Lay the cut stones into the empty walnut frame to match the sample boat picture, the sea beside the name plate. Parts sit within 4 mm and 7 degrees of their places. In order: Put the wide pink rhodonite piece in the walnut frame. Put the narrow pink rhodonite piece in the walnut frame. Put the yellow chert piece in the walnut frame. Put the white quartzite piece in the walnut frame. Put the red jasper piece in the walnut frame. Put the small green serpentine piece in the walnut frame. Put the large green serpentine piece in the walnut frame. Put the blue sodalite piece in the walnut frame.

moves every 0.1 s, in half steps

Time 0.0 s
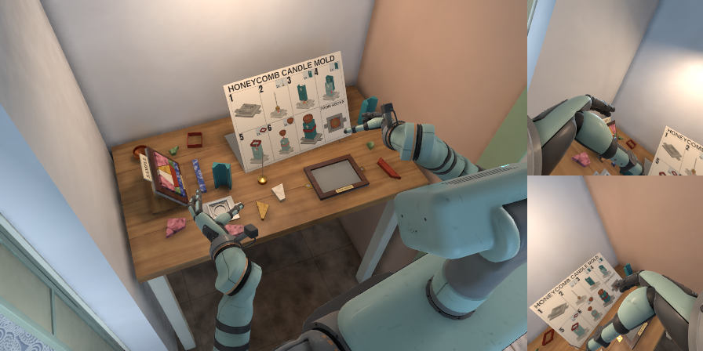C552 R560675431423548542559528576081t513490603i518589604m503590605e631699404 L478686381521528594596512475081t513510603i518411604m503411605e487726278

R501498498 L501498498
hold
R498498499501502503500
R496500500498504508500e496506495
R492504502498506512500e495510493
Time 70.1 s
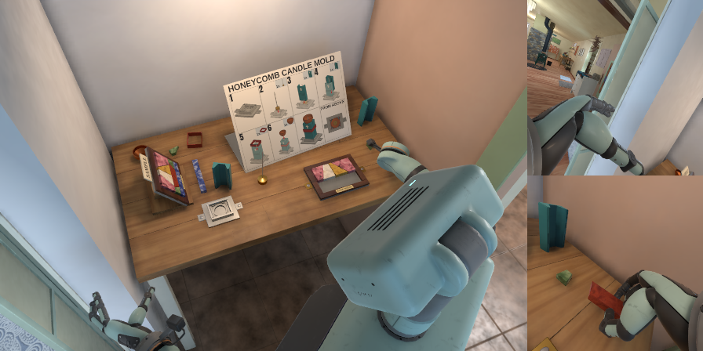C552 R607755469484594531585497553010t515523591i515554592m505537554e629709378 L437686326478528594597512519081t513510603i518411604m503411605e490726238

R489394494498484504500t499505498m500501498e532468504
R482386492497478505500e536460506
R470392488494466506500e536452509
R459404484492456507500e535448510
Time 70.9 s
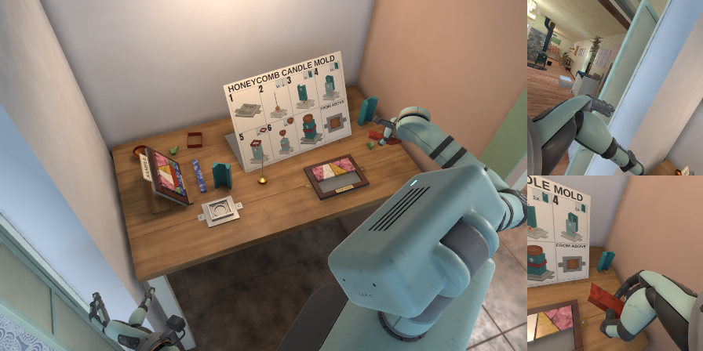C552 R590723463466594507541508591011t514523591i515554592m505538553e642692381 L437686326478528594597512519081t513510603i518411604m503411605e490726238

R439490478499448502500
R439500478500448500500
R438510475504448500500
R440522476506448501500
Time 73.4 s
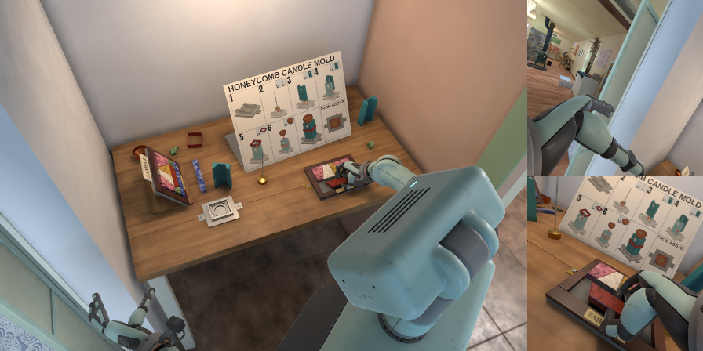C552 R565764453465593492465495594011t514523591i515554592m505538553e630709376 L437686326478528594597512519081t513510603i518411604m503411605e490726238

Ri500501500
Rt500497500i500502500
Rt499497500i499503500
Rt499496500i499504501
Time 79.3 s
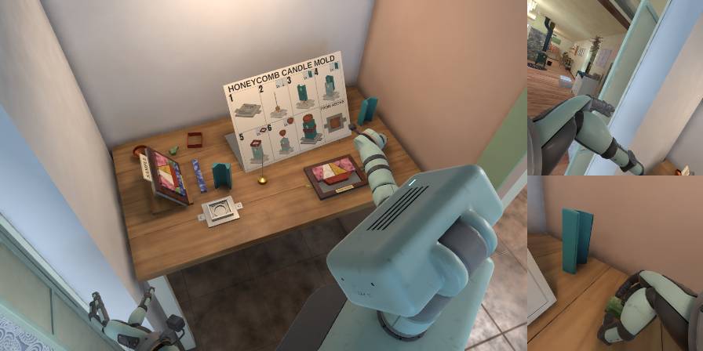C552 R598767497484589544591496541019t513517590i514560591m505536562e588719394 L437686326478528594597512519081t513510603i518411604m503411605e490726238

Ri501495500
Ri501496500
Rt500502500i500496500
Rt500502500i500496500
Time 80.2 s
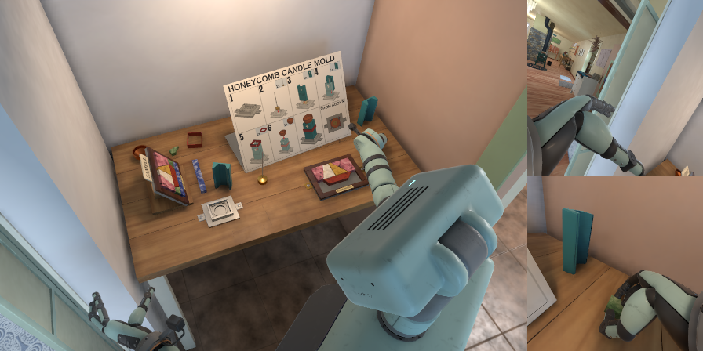C552 R598767497484589544591496541011t514522590i515554591m505537560e588719394 L437686326478528594597512519081t513510603i518411604m503411605e490726238

Rm500500497
hold
Ri501493497m500500497
hold
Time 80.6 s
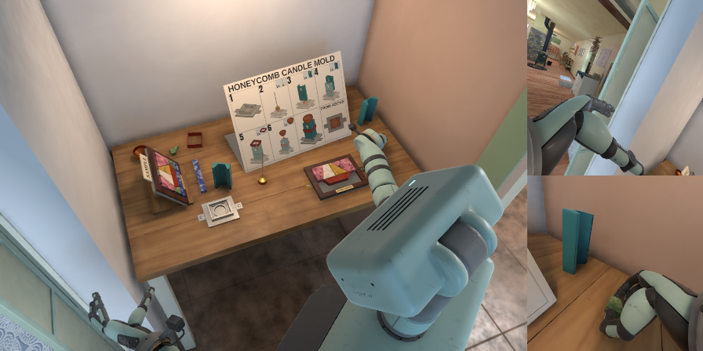C552 R598767497484589544591496541010t514523590i515554592m505537556e588719394 L437686326478528594597512519081t513510603i518411604m503411605e490726238

R499492497
R497472496500498500500m500500498
R495450493500492500500
R486442481504480502500
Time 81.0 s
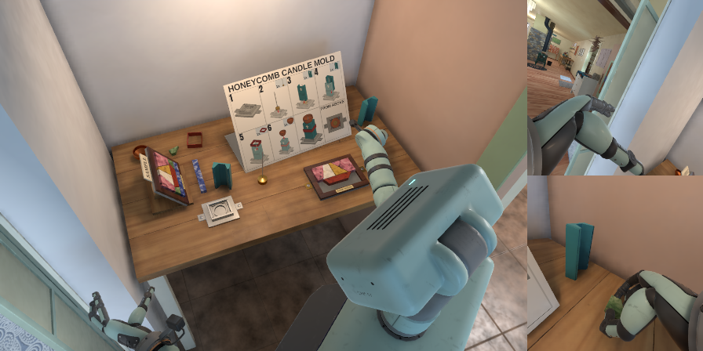C552 R596761496482588543589496545010t514523591i515554592m505537554e588720393 L437686326478528594597512519081t513510603i518411604m503411605e490726238

R475446466505466503500m500501498
R466456454506456506500e551520441
R456470446506450506500e561514440
R452480442506448506500e564508442
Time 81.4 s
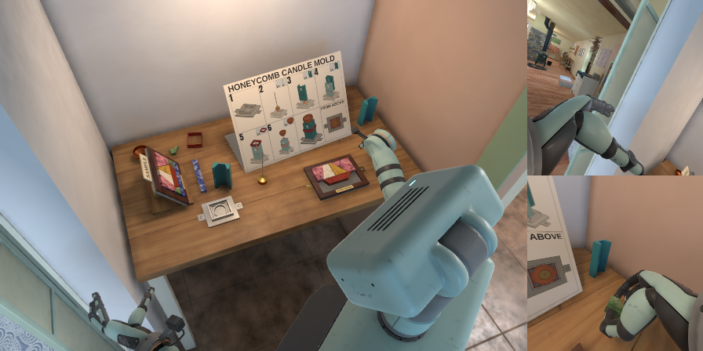C552 R588753486466586538570496572011t514523591i515554592m505538553e597724381 L437686326478528594597512519081t513510603i518411604m503411605e490726238

R449486440503448506500e565500449
R447490439502448505500
R445492438502446505500
R443496437501446503500
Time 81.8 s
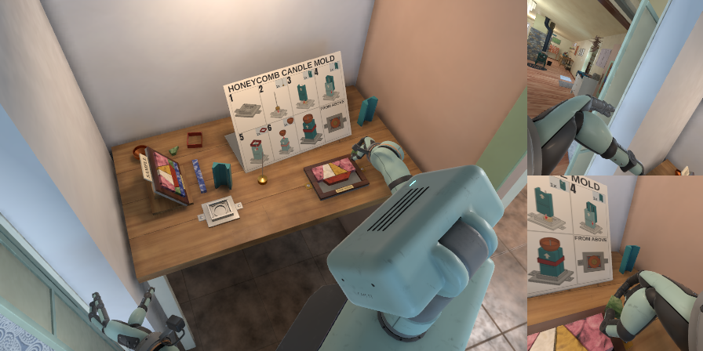C552 R576751472452584524537496593011t514523590i515554592m505538553e610723371 L437686326478528594597512519081t513510603i518411604m503411605e490726238

R442498436499448502500
R441500438498448499500
R441502438497446496500
R441504440498448495500
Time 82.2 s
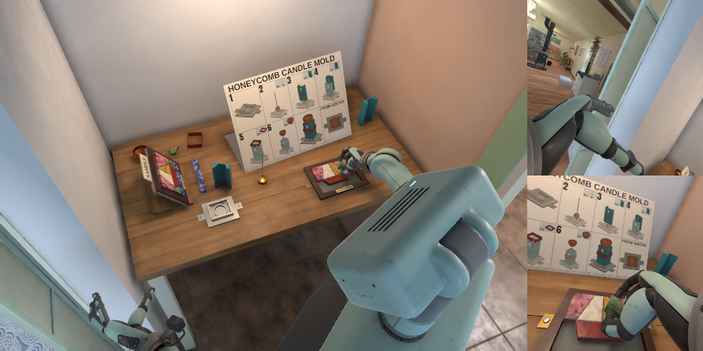C552 R563752458449586503499496600011t514523590i515554592m505538553e621718369 L437686326478528594597512519081t513510603i518411604m503411605e490726238

R446508445498450495500
R452512455498456495500
R462518465501464494500
R474524477500474496500
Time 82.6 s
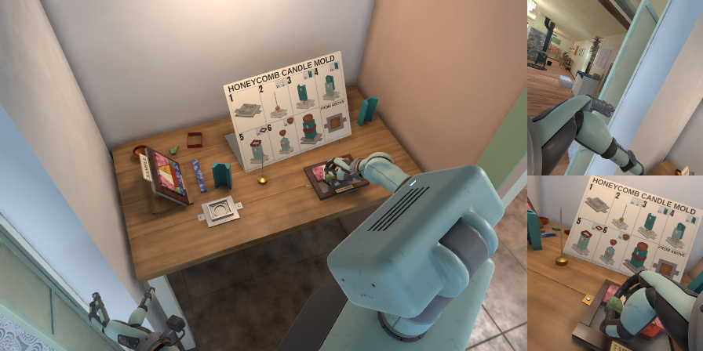C552 R553756449454588489470496595011t514523591i515554592m505538553e626714373 L437686326478528594597512519081t513510603i518411604m503411605e490726238

R484526487499482497500
R494514494
R498502499500498500500
hold
hold
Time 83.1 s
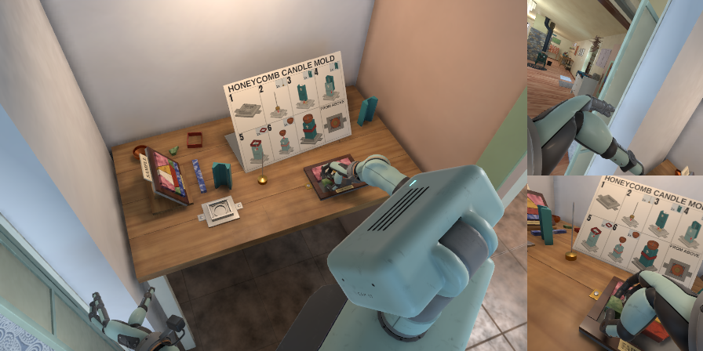C552 R552759448456589487464496593011t514523591i515554592m505538553e626713375 L437686326478528594597512519081t513510603i518411604m503411605e490726238

R499508497
R499518497
R499520497
R499518497
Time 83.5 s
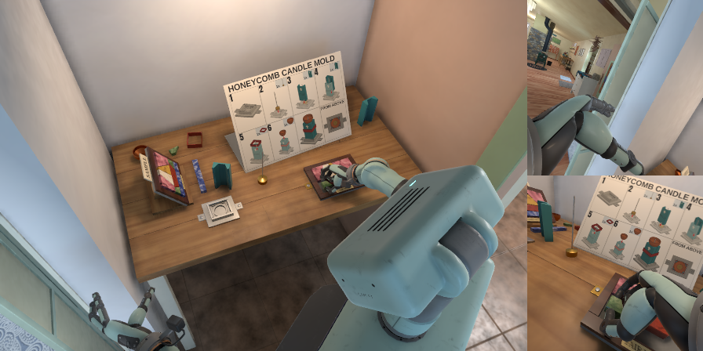C552 R552763448456589486464496593011t514523591i515554592m505538553e625714375 L437686326478528594597512519081t513510603i518411604m503411605e490726238

R496512498
R492506498t500504499i501494498
R493504496500498500500t500501499i500498499
Rt500499500i500501500
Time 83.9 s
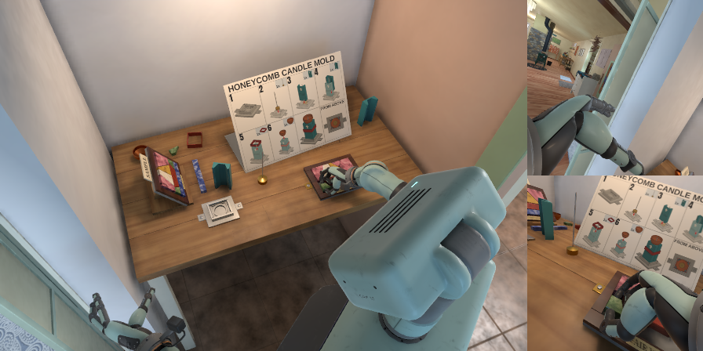C552 R551764447455588487464495593011t514523591i515554591m505538553e624715375 L437686326478527594597512519081t513510603i518411604m503411605e490726238

Ri500502500
Rt500498500i500503500
Rt500497500
Ri499504501
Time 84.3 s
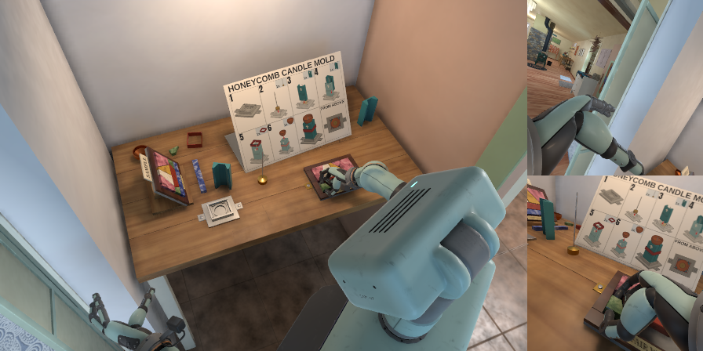C552 R551764447455588487464495593013t514521591i515555590m505538553e624715374 L437686326478528594597512519081t513510603i518411604m503411605e490726238

Rt499497499i499504501
R497502501502500501500t499498500i499505502
R499498502516500504500
R500492500531500510500i499505502
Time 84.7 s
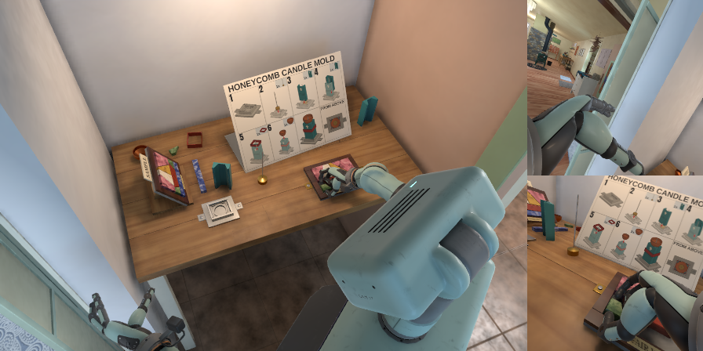C552 R551764447454588492464490593018t514518590i514559592m505538553e624715373 L437686326478528594597512519081t513510603i518411604m503411605e490726238

R503492499532500513500t500501501i500501500
R503494499526500510500i500499499
R498496508515500506500t499501500i500498499
R494500519
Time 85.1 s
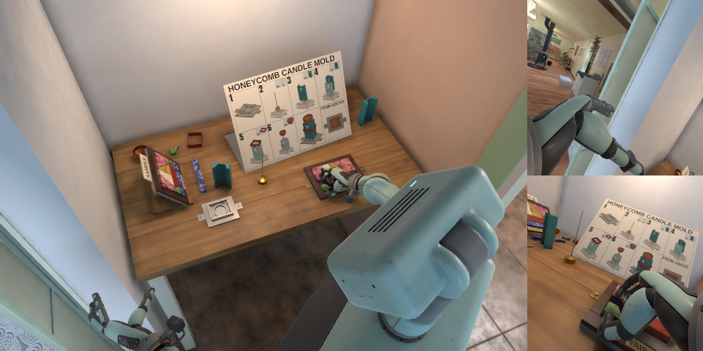C552 R551763448448585508465471589018t515518591i514559592m505538553e625716368 L437686326478528594597512519081t513510603i518411604m503411605e490726238

R490502522i500499500
R492502518
R494502511
Rt498501500
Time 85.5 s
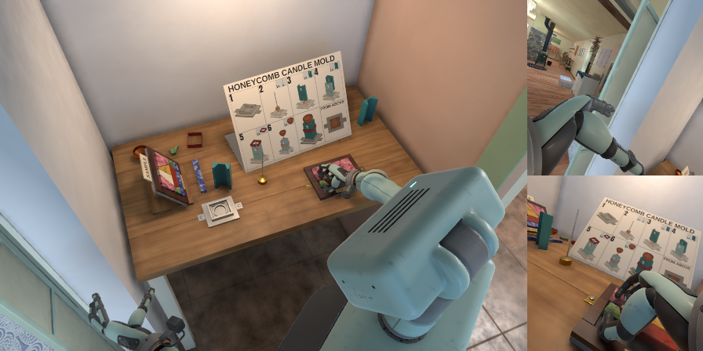C552 R550763452448585507465471589017t515518591i514559592m505538553e624716372 L437686326478528594597512519081t513510603i518411604m503411605e490726238

R500494500
R501486498t497502500
R499472497
R499464497t500500499
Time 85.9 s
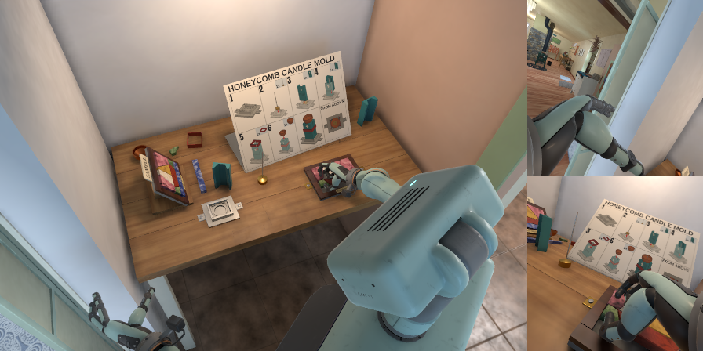C552 R550760452448585508465471589016t512520591i514559592m505538553e624716371 L437686326478528594597512519081t513510603i518411604m503411605e490726238

R499472497t502500500m500499504
Rm500500505
Rm500500505
Rm500500505
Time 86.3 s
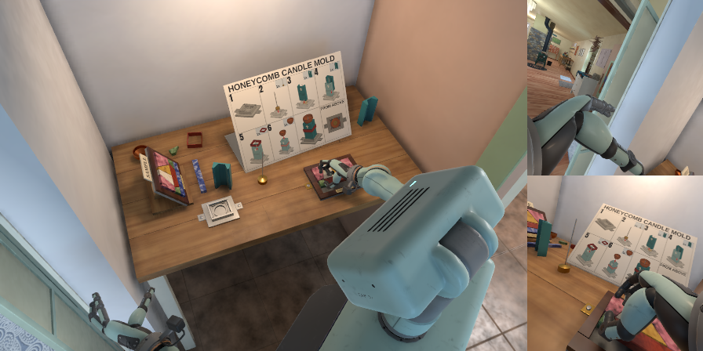C552 R550757452447585508465470589016t514520591i514559592m505537557e625715370 L437686326478528594597512519081t513510603i518411604m503411605e490726238

R500498500m500500505
Rm500499504
R497486494
R489464483498496504500m500500501
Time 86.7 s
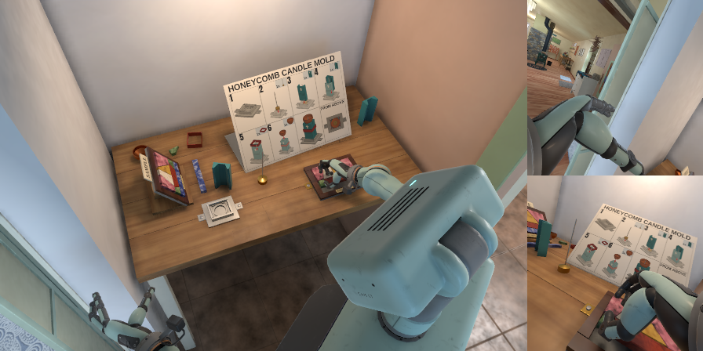C552 R550757452447585508465470589015t514520591i514559592m505537562e625716370 L437686326478528594597512519081t513510603i518411604m503411605e490726238

R479452463495492509500
R467454443495488513500e512496479
R453460424494484515500
R445466408491482516500
